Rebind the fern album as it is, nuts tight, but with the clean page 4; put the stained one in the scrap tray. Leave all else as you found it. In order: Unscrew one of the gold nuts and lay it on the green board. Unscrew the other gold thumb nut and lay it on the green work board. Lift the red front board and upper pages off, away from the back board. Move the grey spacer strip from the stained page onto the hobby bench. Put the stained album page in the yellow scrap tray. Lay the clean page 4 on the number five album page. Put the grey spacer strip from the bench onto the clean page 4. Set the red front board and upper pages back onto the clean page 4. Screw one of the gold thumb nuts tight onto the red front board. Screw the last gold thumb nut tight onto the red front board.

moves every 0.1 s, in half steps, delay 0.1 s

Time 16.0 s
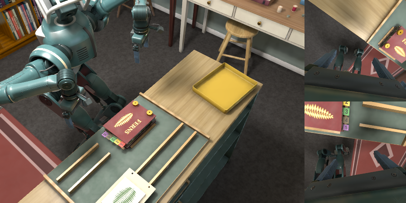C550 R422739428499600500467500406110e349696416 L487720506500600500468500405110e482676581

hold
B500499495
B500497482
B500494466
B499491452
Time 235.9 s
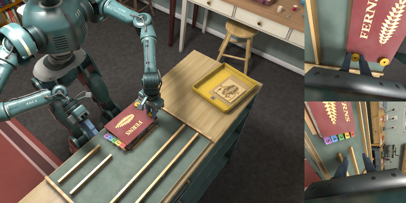C550 R441746409561562450547421461043e338711408 L499758445501600499435501576024e489688518

L500502500501608501500e497504500
L500502500500608500500
L500502500500608500500
L500500500501610501500
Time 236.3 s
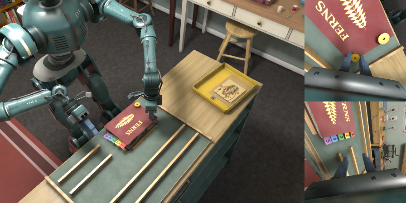C550 R441746409561562450547421461043e338711408 L499758445500600499523501597024e490690519

L500502500501610501500e497502497
L500502500500608500500
L500502500500600500510
L500502500500562500509
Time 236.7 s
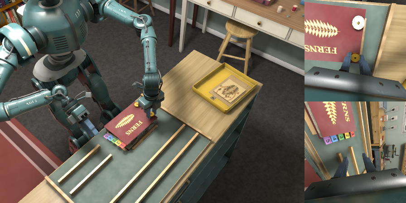C550 R441746409561562450547421461043e338711408 L499758445500600500587501550025e490691519

L500500500501522499500
hold
L499498499500492500500
L500500500500454500500e500492500
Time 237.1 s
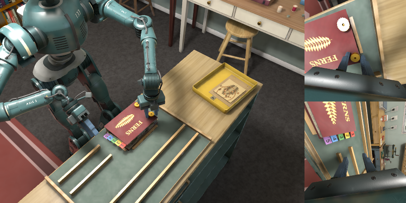C550 R441746409560562450547421461043e338711408 L499758445500600500595500533033e489691518

L500500500500412500500
L500500500500394500500
L500500500500392500500e501496499
L500500500500390500500
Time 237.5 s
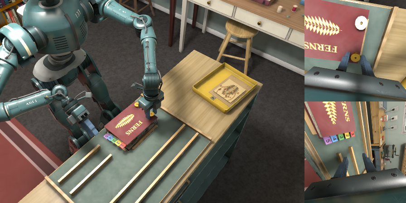C550 R441746409561562450547421461043e338711408 L499758445500600500555500583033e489690518

L499500499500390500500e501494499
L500502500500392500500
Re499500499 L500500500500392500500e499492499
L500500500500390500500
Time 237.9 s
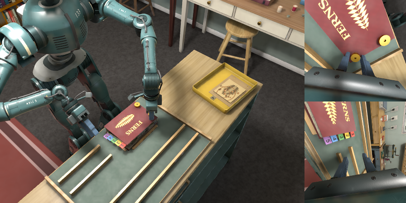C550 R441746409561562450547421461043e338711408 L499758445500600500475500597033e489689518

L500498500500392500500
L500500500500390500500e499494499
L501500501501390501500
L500500500501392501500
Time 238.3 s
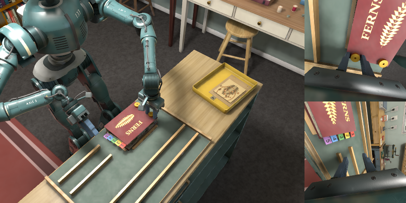C550 R441746409561562450547421461043e338711408 L499758445500600499417501556033e489688518

L500502500500390500500e497490497
L500500500500390500500
L500498500500390500500
L500500500500392500500
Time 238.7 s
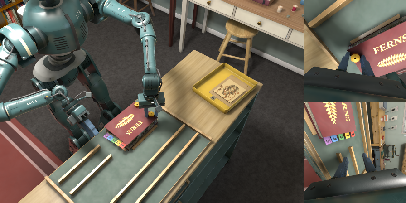C550 R441746409560562450548421461043e338711408 L499758445500600500403500476033e489687518

L500500500500392500500e497490497
L500500500500392500500
L500500500500390500500
L500500500501390501500e494492495
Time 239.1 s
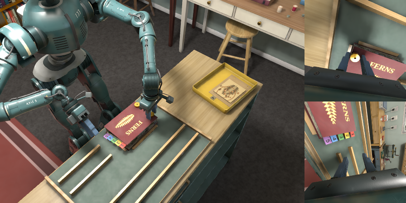C550 R441746409561562450547421461043e338711408 L499758445501600500461500408033e488685517

L500500500501390501500
L500498500500392500500
L500500500500392500500e497492497
L500500500500392500500
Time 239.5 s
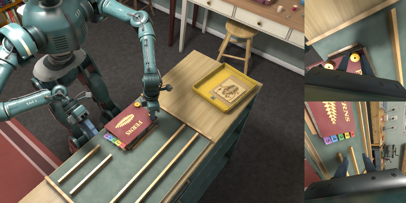C550 R441746409561562450547421461043e338711408 L499758445500600500533500406033e488684517

L500500500501390499500
L501500501501390499500e496492496
L500500500500398500500
L499500499500438500500
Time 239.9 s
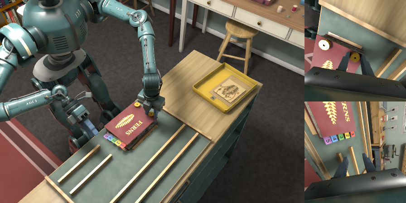C550 R441746409560562450547421461043e338711408 L499758445500600501592500461033e487682516

L500500500500478500500
hold
L500500500500500500467
hold
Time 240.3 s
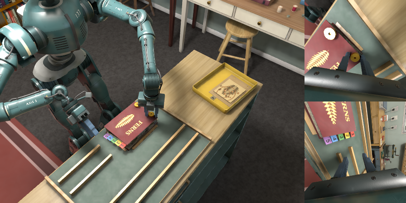C550 R441746409561562450547421461043e338711408 L499758445500600500599500488033e486682516

hold
hold
hold
hold
L500500500500548500500e500500500
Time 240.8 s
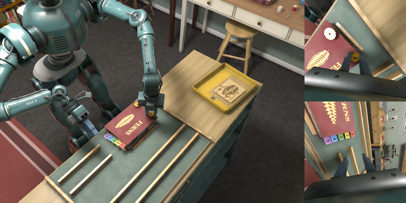C550 R441746409561562450547421461043e338711408 L499758445500600501599500488025e486682516

L500500500500594500500
L500500500500608500500e503506503
L500502500499608501500
L500502500499608501500
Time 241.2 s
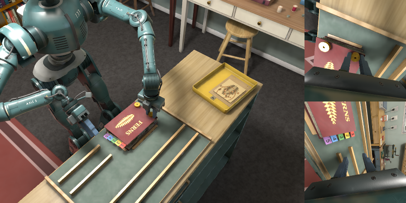C550 R441746409561562450547421461043e338711408 L499758445500600501578500437025e487683516

L500502500499610501500e503502506
L500502500499610501500
L500502500499608501500
L500502500499608501500
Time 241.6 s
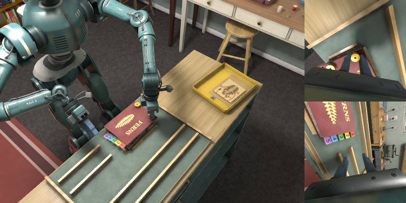C550 R441746409561562450547421461043e338711408 L499758445501600501506501400025e488684517

L500502500499608501500e504508501
L500502500499608501500
L500502500500610503500
L500502500500610503500e502506504
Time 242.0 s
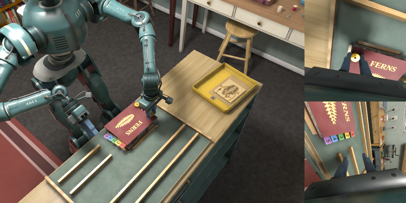C550 R441746409561562450547421461043e338711408 L499758445501600500431501428025e489686518

L500502500499608501500
L500502500501610501500
L500502500501610501500e499504499
L500502500501608501500
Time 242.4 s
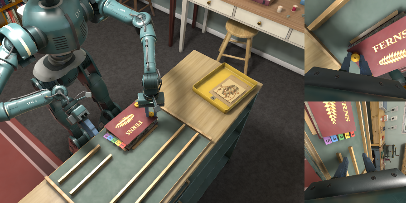C550 R441746409561562450547421461043e338711408 L499758445501600500400501503025e489688518

L500502500501610501500
L500502500501610501500
L500502500500610500500e500506497
L500502500500610500500
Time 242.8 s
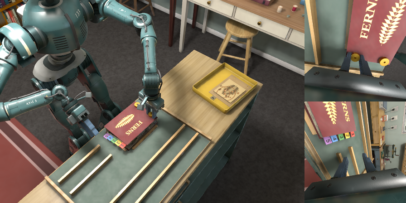C550 R441746409561562450547421461043e338711408 L499758445500600499443501582025e490689519

L501502499501610501500
L501502499500610500500e498502496
L500502500500610500500
L500502500500610500500
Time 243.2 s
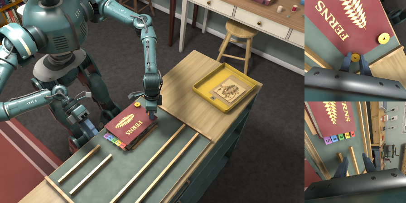C550 R441746409561562450547421461043e338711408 L499758445500600499523501597025e489690518

L499502499500610500500
L499502499500610500500e498500496
L499502499500604500510
L500502500500564500508
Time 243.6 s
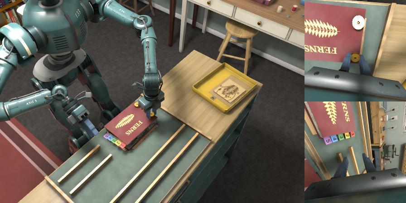C550 R441746409561562450547421461043e338711408 L499758445499600500582500557025e489691518

L501500499500522500500
L500500500
L499500499500492500500
L500500500500454500500
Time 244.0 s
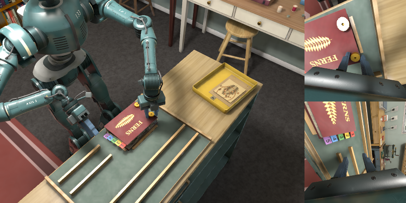C550 R441746409561562450547421461043e338711408 L499758445499600500595500532033e489691518

L500500500500414500500e501492499
L501500501501396499500
L500498500501392499500
L500500500500392500500
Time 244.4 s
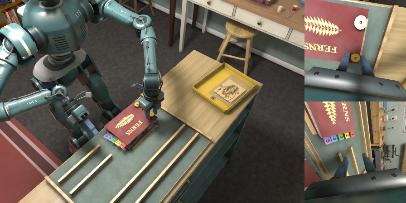C550 R441746409561562450547421461043e338711408 L499758445500600500565500576033e489690518

L500500500500392500500e501496501
L500500500500392500500
Re500500500 L500500500500392500500e499490499
L500502500500392500500
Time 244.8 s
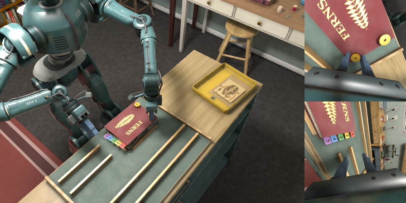C550 R441746409561562450547421461043e338711408 L499758445500600500477500597033e489689518

L500498500500392500500
L500500500500394500500e498494496
L500500500500392500500
L499500499500392500500
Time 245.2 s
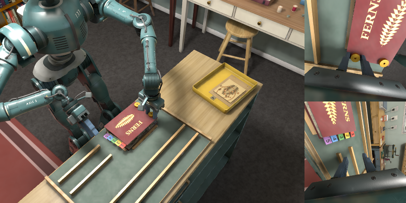C550 R441746409561562450547421461043e338711408 L499758445500600500419500558033e489688518

L501500501501392501500e497494497
L501500501501392501500
L500498500500392500500
L500500500500392500500e498494496
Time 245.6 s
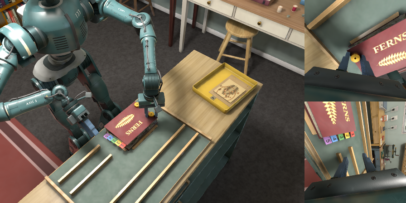C550 R441746409561562450547421461043e338711408 L499758445500600500405500470033e489687518

L501500499500394500500
L500500500500392500500
L499502501500392500500e497488497
L500500500500392500500
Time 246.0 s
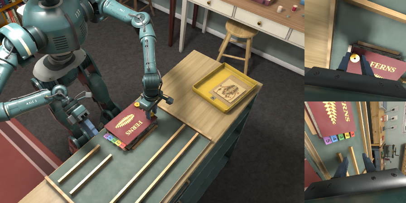C550 R441746409561562450547421461043e338711408 L499758445500600500448500414033e488686517

L500498500500392500500
L500500500500392500500
L500500500501392501500e494492495
L500500500501392501500
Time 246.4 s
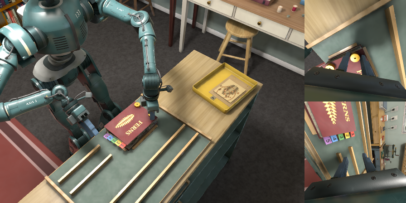C550 R441746409560562450548421461043e338711408 L499758445500600500537500407033e487684516

L500500500500392500500
L500500500500392500500e496488496
L500500500501400499500
L499500499501438499500
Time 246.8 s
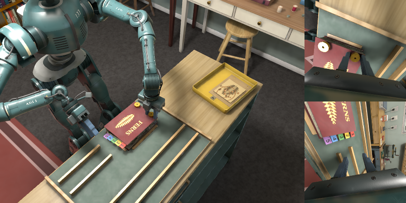C550 R441746409560562450547421461043e338711408 L499758445500600500593500464033e486682515

hold
hold
L500500500500500500467
hold
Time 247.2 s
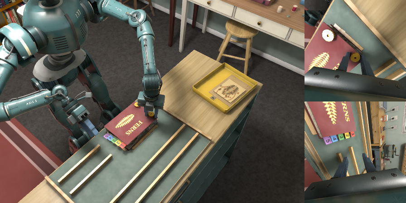C550 R441746409560562450547421461043e338711408 L499758445500600501598500481032e486682515

hold
hold
hold
hold
L500500500500546500505
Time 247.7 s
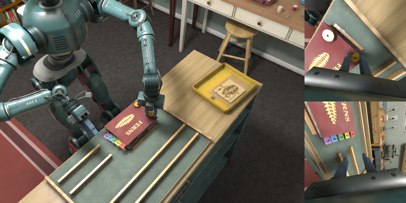C550 R441746409561562450547421461043e338711408 L499758445500600501598500481025e486682515

L500500500499592501500
L500500500499608501500e504506504
L500500500499608501500
L500500500499608501500
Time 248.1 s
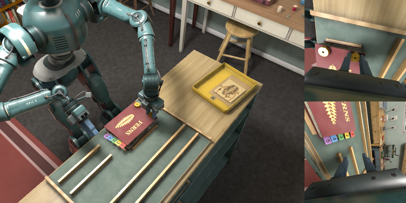C550 R441746409561562450547421461043e338711408 L498758445500600501567500426025e487683516

L500500500499608501500e505504507
L501500501499608501500
L501500501500608500500
L501500501500610500500
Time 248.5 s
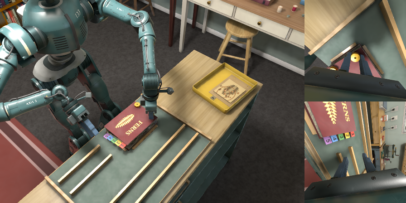C550 R441746409561562450547421461043e338711408 L498758445501600500482500402025e488685517

L501500501500610500500e503504503
L501500501500610500500
L501500501500610500500
L503500500500608500500e501504501
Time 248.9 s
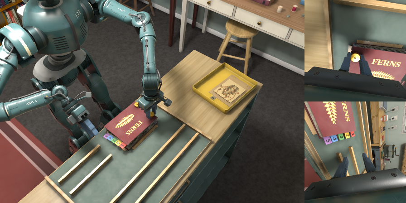C550 R441746409560562450547421461043e338711408 L499758445501600500415500447025e489687518

L503500500501610501500
L501500499500610500500
L501500499500610500500e500504503
L501500501500612500500
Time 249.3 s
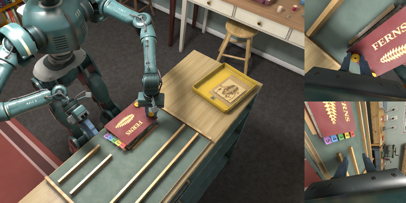C550 R441746409560562450547421461043e338711408 L499758445500600499403500524026e489688518

L501500501501614499500
L503500500500614500505e499504499
L501500499500614500505
L501500499500614500500
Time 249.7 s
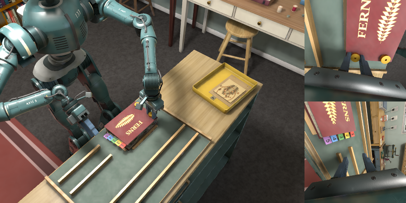C550 R441746409561562450547421461043e338711408 L499758445500600500452500588026e489690518

L501502499500612500500e500504497
L500502497499612501500
L500502497499614501500
L500502497500614500500e497502500
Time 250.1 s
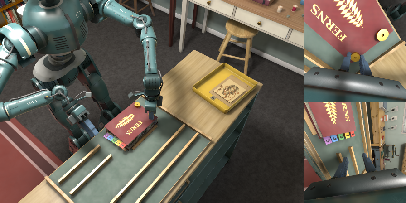C550 R441746409561562450547421461043e338711408 L499758445499600500531500595026e489691518

L499502499500614500500
L496502499500614500500
L499502499500604500500e499500501
L499502499499568501500
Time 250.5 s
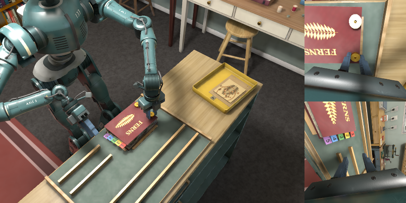C550 R441746409561562450547421461043e338711408 L499758445500600500586500551026e489692518

L500500500500528500500
hold
L500500500500504500505
L500500500500504500512
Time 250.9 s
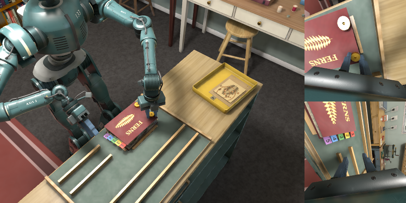C550 R441746409561562450547421461043e338711408 L499758445500600500594500533025e489691518

hold
hold
hold
L500500500500500500500
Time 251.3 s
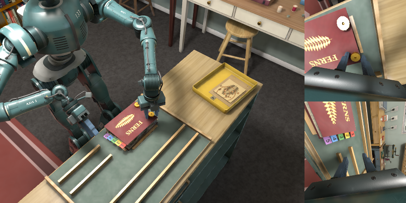C550 R441746409560562450547421461043e338711408 L499758445500600500595500532037e489691518

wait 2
L500482500
L501460501500500500523
L506432508
L512414516
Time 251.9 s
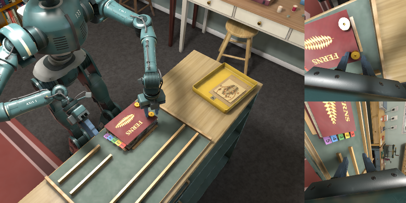C550 R441746409560562450547421461043e338711408 L499754445500600500595500532038e489689518

L521418525e517456526
L525438529e515460530
L516466518
L505490507
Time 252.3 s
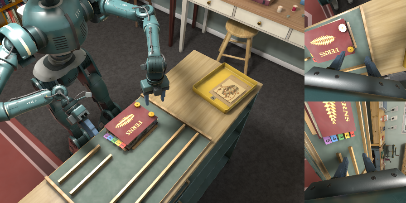C550 R441746409561562450547421461043e338711408 L503737450500600500595500532060e493680524

hold
L500500500
hold
hold
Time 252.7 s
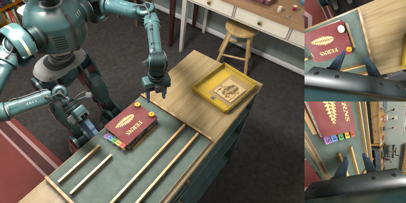C550 R441746409560562450547421461043e338711408 L504736450500600500595500532060e493679524

hold
hold
hold
hold
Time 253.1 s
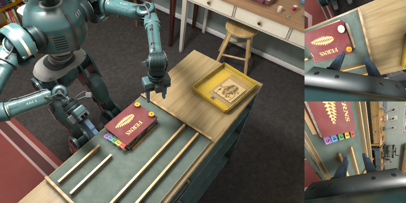C550 R441746409561562450547421461043e338711408 L504736450500600500595500532060e493679524

hold
hold
hold
hold
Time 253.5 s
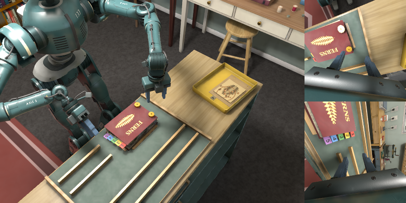C550 R441746409561562450547421461043e338711408 L504736450500600500595500532060e493679524

done
